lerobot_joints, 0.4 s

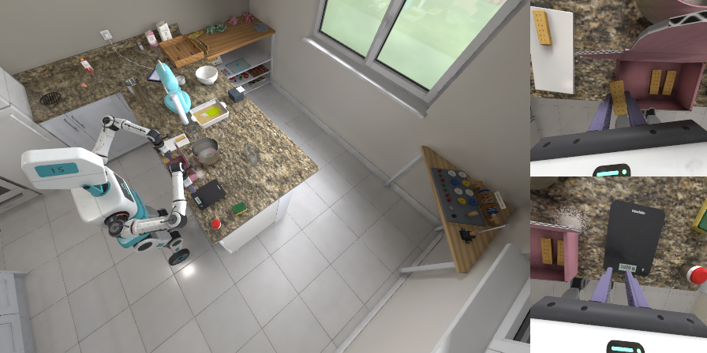R joints 100 35 -85 98 -83 103 -116, 461 -162 127, 1 -7 -100, 0 -100 7, 30. L joints 116 40 -107 102 109 -86 69, 449 180 118, 0 0 -100, 19 -98 0, 29. Torso joints 374. Base. Camera 483 -923 1378, 30 37 -88, 79 -62 1
{"right_j1.pos": 99.6, "right_j2.pos": 34.6, "right_j3.pos": -85.1, "right_j4.pos": 97.6, "right_j5.pos": -82.8, "right_j6.pos": 102.6, "right_j7.pos": -116.3, "right_grip.pos": 23, "left_j1.pos": 115.7, "left_j2.pos": 39.9, "left_j3.pos": -107.2, "left_j4.pos": 102.1, "left_j5.pos": 109.1, "left_j6.pos": -86.1, "left_j7.pos": 69.4, "left_grip.pos": 23, "t1.pos": 373.6, "forward.pos": 0.0, "left.pos": 0.0, "turn_left.pos": 0.0}

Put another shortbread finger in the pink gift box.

{"right_j1.pos": 99.7, "right_j2.pos": 34.6, "right_j3.pos": -85.1, "right_j4.pos": 97.7, "right_j5.pos": -82.8, "right_j6.pos": 102.6, "right_j7.pos": -116.2, "right_grip.pos": 23, "left_j1.pos": 111.8, "left_j2.pos": 27.1, "left_j3.pos": -106.0, "left_j4.pos": 94.0, "left_j5.pos": 109.2, "left_j6.pos": -82.9, "left_j7.pos": 63.4, "left_grip.pos": 21, "t1.pos": 373.7, "forward.pos": 0.0, "left.pos": 0.0, "turn_left.pos": 0.0}
